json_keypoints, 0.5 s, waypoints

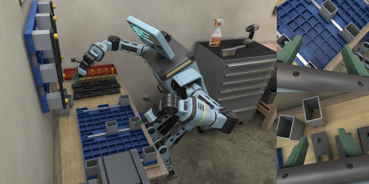R 693 -225 147, 59 -1 -81, -3 -100 0, 61. L 420 421 265, 38 -53 -76, -82 -57 -1, 80. Base. Camera 738 1171 974, -30 -77 -56, -94 33 5
{"right": {"points": [622.3, -223.0, 244.5, 693.8, -184.4, 147.4, 691.4, -264.9, 147.1]}, "left": {"points": [374.5, 484.1, 356.1, 379.1, 392.0, 264.5, 460.7, 449.2, 265.4]}, "base": [0.0, 0.0, 0.000]}

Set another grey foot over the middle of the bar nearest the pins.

{"right": {"points": [714.1, -205.8, 217.1, 789.6, -168.2, 122.7, 786.0, -248.7, 122.2]}, "left": {"points": [388.8, 408.2, 362.4, 419.6, 336.6, 258.5, 465.0, 425.1, 258.5]}, "base": [-0.2, 0.1, 0.000]}
